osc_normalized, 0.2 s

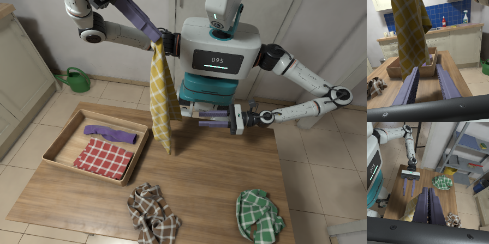R 387 -194 550, 11 76 -64, 99 -3 14, 3. L 338 -29 178, 6 -99 -14, -100 -6 0, 40. Base. Camera 829 -77 800, -59 -3 -80, -14 99 6

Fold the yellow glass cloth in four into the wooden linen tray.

[0.000, 0.000, 0.000, 0.000, 0.000, 0.000, 0.99, 0.003, -0.168, -0.019, 0.000, 0.000, 0.000, 0.38, 0.000, 0.000, 0.000]
